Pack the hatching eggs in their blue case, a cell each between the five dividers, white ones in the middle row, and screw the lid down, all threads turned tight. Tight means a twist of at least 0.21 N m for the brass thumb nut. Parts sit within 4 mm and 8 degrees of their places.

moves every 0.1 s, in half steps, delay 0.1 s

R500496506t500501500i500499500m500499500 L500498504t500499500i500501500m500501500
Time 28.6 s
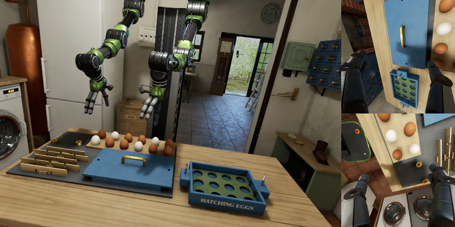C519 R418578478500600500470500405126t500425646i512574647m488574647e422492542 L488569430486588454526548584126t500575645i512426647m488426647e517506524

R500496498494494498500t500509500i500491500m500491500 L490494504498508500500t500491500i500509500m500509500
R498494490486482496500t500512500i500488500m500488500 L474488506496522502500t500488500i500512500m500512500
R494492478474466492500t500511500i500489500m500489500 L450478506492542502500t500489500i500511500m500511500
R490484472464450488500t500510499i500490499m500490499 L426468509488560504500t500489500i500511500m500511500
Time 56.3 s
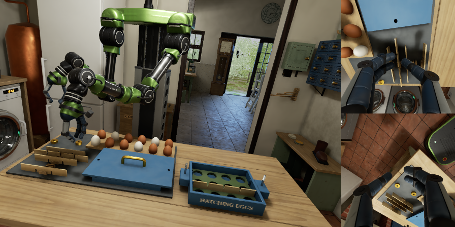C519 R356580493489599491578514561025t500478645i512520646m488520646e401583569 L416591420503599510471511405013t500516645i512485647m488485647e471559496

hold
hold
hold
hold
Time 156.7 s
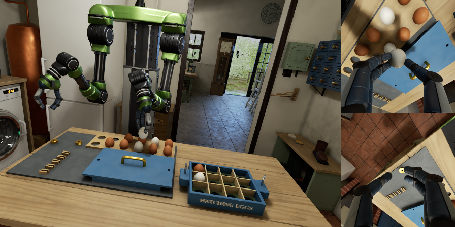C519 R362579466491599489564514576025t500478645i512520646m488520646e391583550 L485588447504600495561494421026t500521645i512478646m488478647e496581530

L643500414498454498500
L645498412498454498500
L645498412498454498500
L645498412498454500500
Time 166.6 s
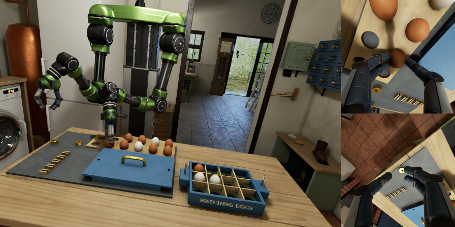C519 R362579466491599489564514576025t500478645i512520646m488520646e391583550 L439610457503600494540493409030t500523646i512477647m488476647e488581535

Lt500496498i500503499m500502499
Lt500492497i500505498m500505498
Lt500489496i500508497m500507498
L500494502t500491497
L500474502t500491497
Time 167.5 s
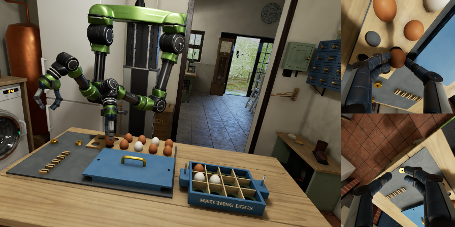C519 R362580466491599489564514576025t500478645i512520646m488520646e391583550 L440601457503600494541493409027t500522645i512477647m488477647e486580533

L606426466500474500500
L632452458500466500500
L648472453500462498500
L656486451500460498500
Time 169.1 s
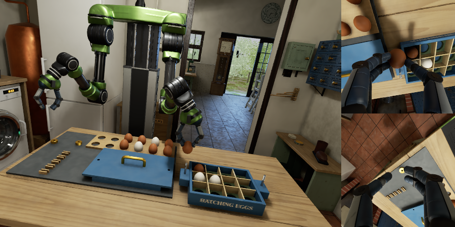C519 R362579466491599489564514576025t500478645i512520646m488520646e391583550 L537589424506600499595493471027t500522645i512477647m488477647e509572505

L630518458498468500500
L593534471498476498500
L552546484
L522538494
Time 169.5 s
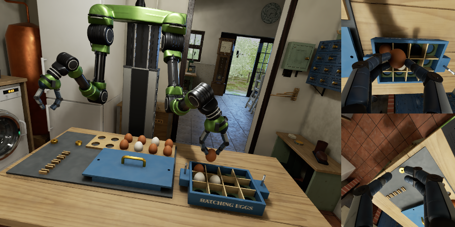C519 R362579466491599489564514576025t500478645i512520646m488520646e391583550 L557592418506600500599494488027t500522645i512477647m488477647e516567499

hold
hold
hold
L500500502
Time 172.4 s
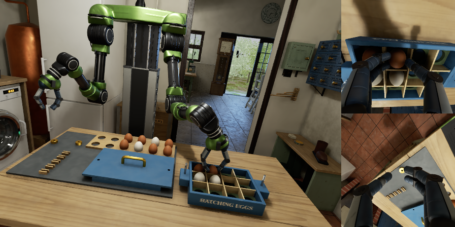C519 R362579466491599490564514576025t500478645i512520646m488520646e391583550 L558609417507600499599493489031t500524646i512475647m488476647e515569502

L497452504i500499500
L488422510500502500500t500502500
L470406519500508500500
L440410535500518500500
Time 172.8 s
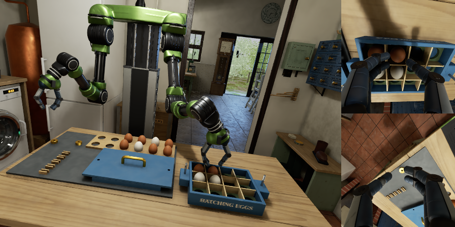C519 R362579466491599490564514576025t500478645i512520646m488520646e391583550 L557598418507600499599493488035t500526646i512474647m488474647e515569501

L410428554500526500500
L385454567500534500500
L371472577500538500500
L362488581502540500500
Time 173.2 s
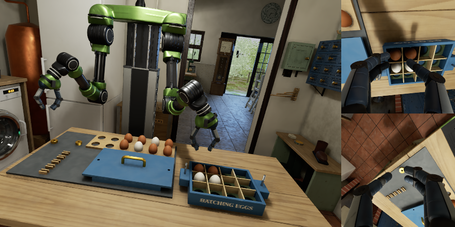C519 R362579466491599490564514576025t500478645i512520646m488520646e391583550 L540589427507600497595493471035t500527646i512474647m488474647e508574510

L360496583502542500500
L360500583502542502500
L360500583502544502500
L359500585502544502500
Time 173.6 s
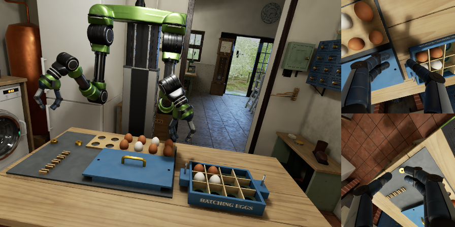C519 R362579466491599490564514576025t500478645i512520646m488520646e391583550 L517588440506600496586493449035t500527646i512474647m488474647e501580525

L358500582500542500500
L357500584500542500500
L360500583502542502500
L360502583502544502500
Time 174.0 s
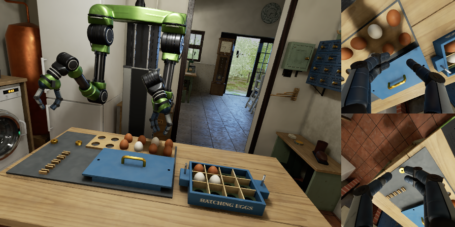C519 R362579466491599490564514576025t500478645i512520646m488520646e391583550 L497588452506600494573492432035t500527646i512474647m488474647e499582535

L362502583502542502500
L364506580502542502500
L373510575502538502500
L387524568502534502500
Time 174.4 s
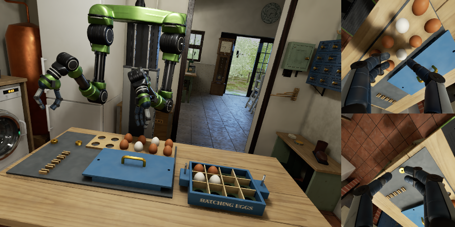C519 R362579466491599490564514576025t500478645i512520646m488520646e391583550 L472589467504600493553492415035t500527646i512474647m488474647e499583545

L405538557502528502500
L436552538502520502500
L465556522
L486542510
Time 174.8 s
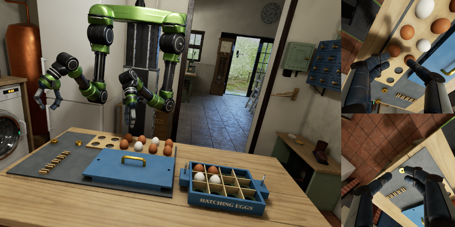C519 R362579466491599490564514576025t500478645i512520646m488520646e391583550 L459596474503600493541493409035t500527646i512474647m488474647e502583548

hold
hold
hold
hold
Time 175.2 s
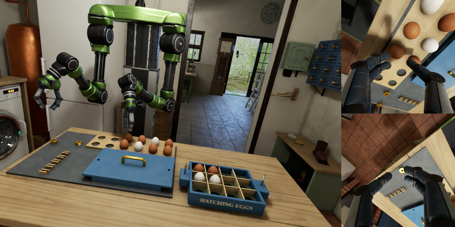C519 R362579466491599489564514576025t500478645i512520646m488520646e391583550 L458599474502600494541493409035t500527646i512474647m488474647e503583550

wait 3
L502500502
hold
hold
L502516500t500503500i500497500m500497500
L502530500498502500500
L502542500i500497500
L500544500
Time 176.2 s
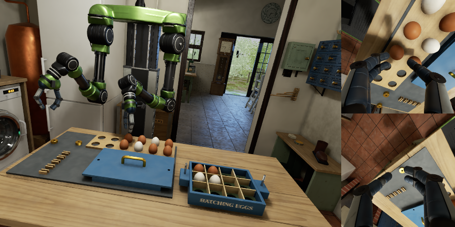C519 R362580466491599489564514576025t500478645i512520646m488520646e391583550 L459601474502600494541493409039t500529646i512473647m488472647e504583550

L500540500500500500500
L500534502
L502522502
L502512502
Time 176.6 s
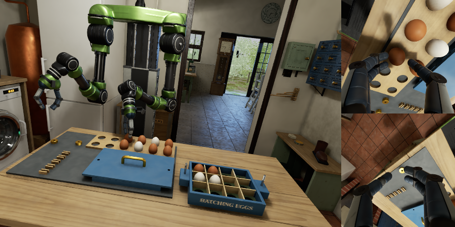C519 R362579466491599489564514576025t500478645i512520646m488520646e391583550 L458608474503600493540493409041t500530646i512471647m488471647e506583553

hold
hold
hold
Lt500494500i500505500m500505500
L500502502
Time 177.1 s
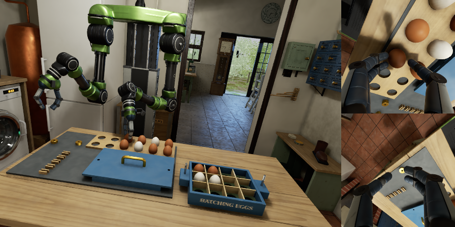C519 R362579466491599489564514576025t500478645i512520646m488520646e391583550 L459609474503600493540493409039t500529646i512472647m488472647e506583553

Lt500494500i500506500m500505500
Lt500494500i500506500m500505500
Lt500494500i500506500m500505500
Lt500498499i500502499m500501499
Lt500495498i500504499m500503499
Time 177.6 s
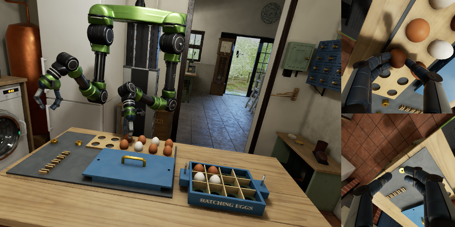C519 R362579466491599489564514576025t500478645i512520646m488520646e391583550 L458610474503600493540493409029t500523646i512477647m488477647e506583553

Lt500491497i500506498m500506498
Lt500490497i500507498m500507498
L502494502i500508498m500508498
L502474502
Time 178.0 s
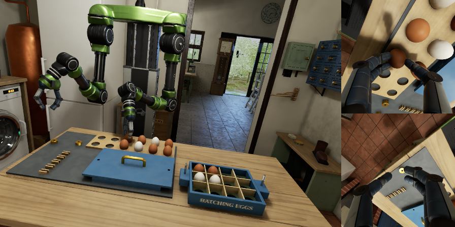C519 R362580466491599490564514576025t500478645i512520646m488520646e391583550 L458610474503600494540493409028t500522645i512477647m488477647e506583553

L504448499
L518418491500496500500
L540402481500490500500
L572408465500480500500
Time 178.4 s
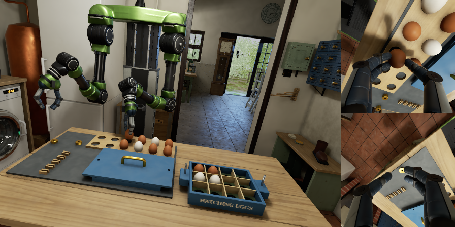C519 R362579466491599489564514576025t500478645i512520646m488520646e391583550 L461599473503600493542493410027t500522645i512477647m488477647e503583550

L603426451500472500500
L628452437500468498500
L642472430500464498500
L651486427500462498500
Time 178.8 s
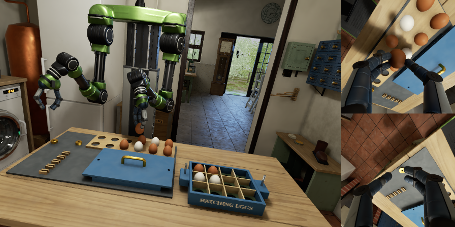C519 R362579466491599489564514576025t500478645i512520646m488520646e391583550 L480589463503600495557494418027t500522645i512478647m488477647e500583544

L653494424498460498500
L655498424498460498500
L656498422498458498500
L656498422498458498500
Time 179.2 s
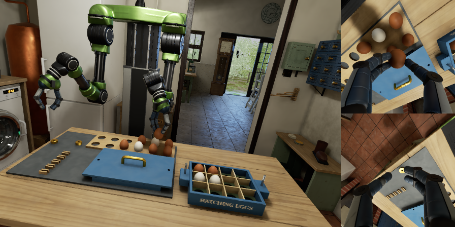C519 R362579466491599489564514576025t500478645i512520646m488520646e391583550 L505588450504600496574494433027t500522645i512478647m488477647e500582535

L656498422498460498500
L655500424498460498500
L655500424498460498500
L655498424498458498500
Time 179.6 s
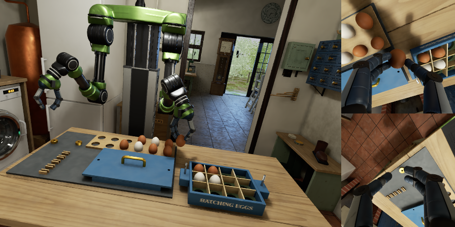C519 R362579466491599489564514576025t500478645i512520646m488520646e391583550 L527588439505600497586494449027t500522645i512478647m488477647e503580525

L656498422498458498500
L656498422498460498500
L653500424498460498500
L644508430498462500500
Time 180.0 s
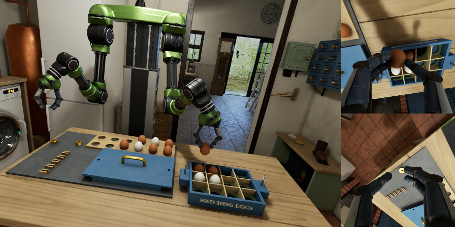C519 R362579466491599489564514576025t500478645i512520646m488520646e391583550 L556589424506600498596494473027t500522645i512478647m488477647e514571505

L626518439498466500500
L590536456498476498500
L552546475
L520540490
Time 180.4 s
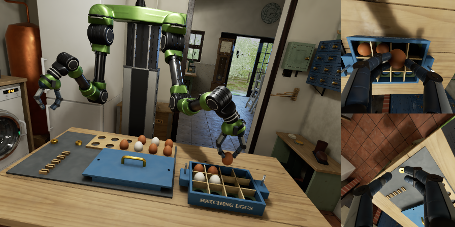C519 R362579466491599489564514576025t500478645i512520646m488520646e391583550 L573593416506600499599494488027t500522645i512478647m488477647e522564496

hold
L500506500
hold
hold
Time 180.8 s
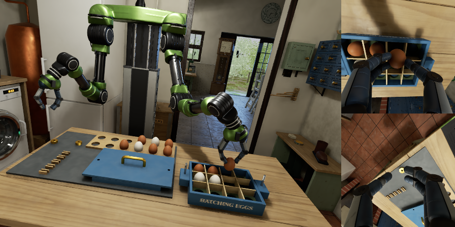C519 R362579466491599490564514576025t500478645i512520646m488520646e391583550 L574596415507600499599493489027t500522645i512478647m488477647e523564496

hold
hold
L498498502
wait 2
L497516504500498500500
L499534506
L499548506
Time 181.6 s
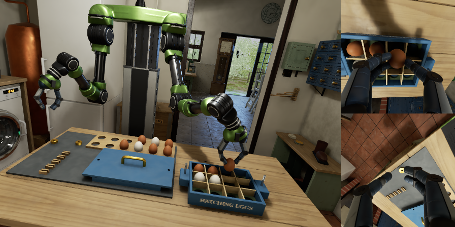C519 R362579466491599490564514576025t500478645i512520646m488520646e391583550 L573599415507600499599493489027t500522645i512478647m488477647e522564496

L499550506
L499546504500500502500
L499536504
L500522502
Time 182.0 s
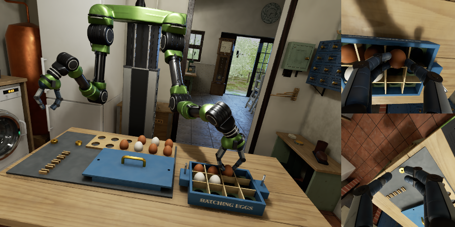C519 R362579466491599490564514576025t500478645i512520646m488520646e391583550 L573607416507600499599493490027t500522645i512478647m488477647e522566498

L498510502500500500500
hold
hold
hold
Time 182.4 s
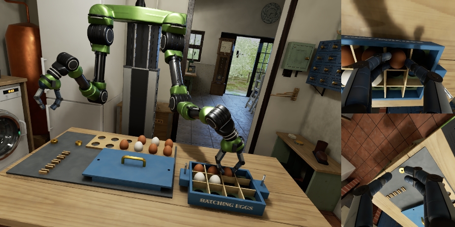C519 R362579466491599490564514576025t500478645i512520646m488520646e391583550 L573609416506600499599494490027t500522645i512478647m488477647e522566498

L500498502t500494498i500506498m500506499
L500500502t500498499i500502499m500502499
Lt500501500i500499500m500499500
L500496502t500502500i500498500m500498500
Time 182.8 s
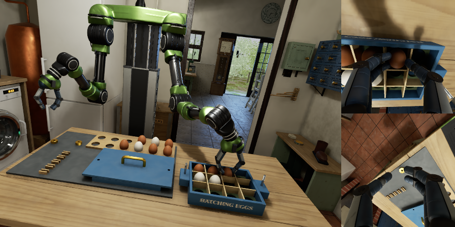C519 R362579466491599490564514576025t500478645i512520646m488520646e391583550 L573609416506600499599494490029t500523646i512477647m488477647e522566498

L500476502t500502500i500497500m500497500
L497450504i500498500
L489420506500502500500t500502500m500499500
L473402511500506500500m500501500
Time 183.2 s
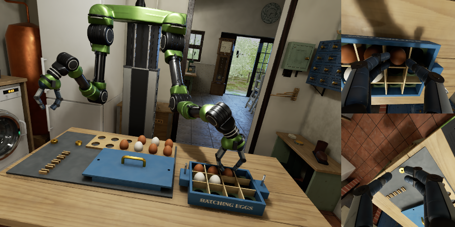C519 R362579466491599490564514576025t500478645i512520646m488520646e391583550 L573603416507600499599493489034t500525646i512475647m488474647e522565497

L443404522500514500500m500501500
L410418534500522500500i500501500
L382442542502530500500
L364462549502536500500
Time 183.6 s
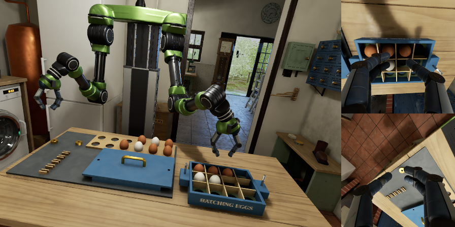C519 R362579466491599490564514576025t500478645i512520646m488520646e391583550 L561588420507600498598493479034t500526646i512475647m488475647e517568501

L353478553502538500500
L349490556500540500500
L347496556500540500500
L347500556502540502500
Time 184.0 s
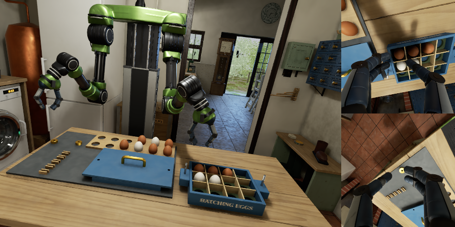C519 R362579466491599490564514576025t500478645i512520646m488520646e391583550 L537586428507600496590492458034t500526646i512475647m488475647e507575511

L347500556502540502500
L344500557502540502500
L344500557502540502500
L345500555502540502500
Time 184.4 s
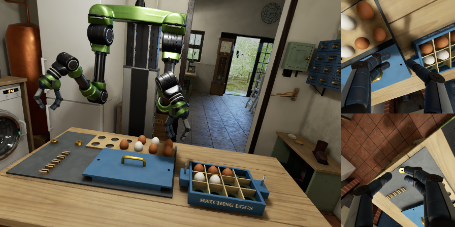C519 R362579466491599490564514576025t500478645i512520646m488520646e391583550 L511586437506600495579493439034t500526646i512475647m488475647e500579522

L347500556500540502500
L347500556500540500500
L349504556500540500500
L353506553502538502500
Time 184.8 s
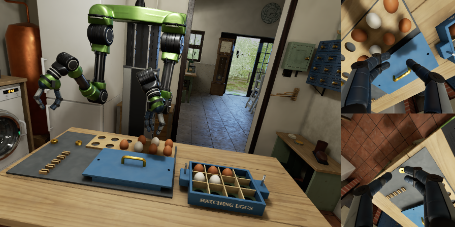C519 R362579466491599490564514576025t500478645i512520646m488520646e391583550 L486585446505600494563492423034t500526646i512475647m488475647e495581529

L362514551502536502500
L373520547502532502500
L390536540502528502500
L412548534502524502500
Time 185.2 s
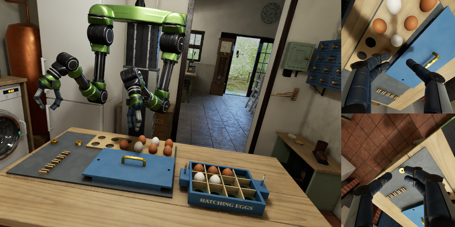C519 R362579466491599490564514576025t500478645i512520646m488520646e391583550 L465588453504600494547493412034t500526646i512475647m488475647e492581534

L443558522500516502500
L469558512
L489542506
hold
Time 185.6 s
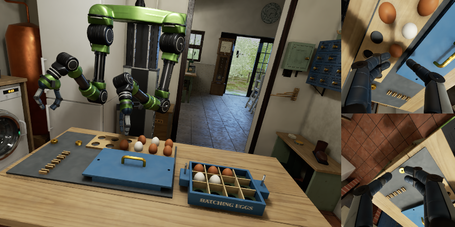C519 R362579466491599489564514576025t500478645i512520646m488520646e391583550 L457598456503600493541493409034t500526646i512475647m488475647e494582538

hold
hold
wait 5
L504500501
hold
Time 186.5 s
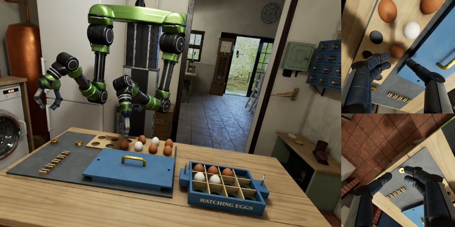C519 R362579466491599489564514576025t500478645i512520646m488520646e391583550 L457599456502600493541493409034t500526646i512475647m488475647e494582538

hold
L502498502
hold
L500498502t500504500i500496500m500496500
hold
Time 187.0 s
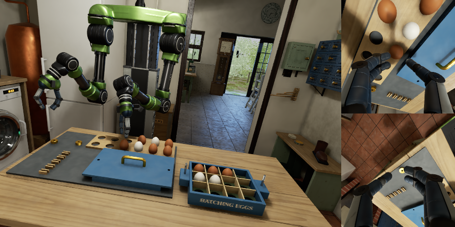C519 R362579466491599489564514576025t500478645i512520646m488520646e391583550 L457599456502600493541493409034t500526646i512475647m488475647e494582538

hold
hold
L502502502
L500516502
L500532500
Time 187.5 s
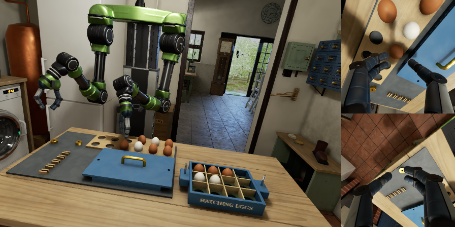C519 R362579466491599489564514576025t500478645i512520646m488520646e391583550 L457599456503600493541493409041t500530646i512472647m488471647e494582539

L500542500500502500500
L500542500
L502540500
L502534502500500500500
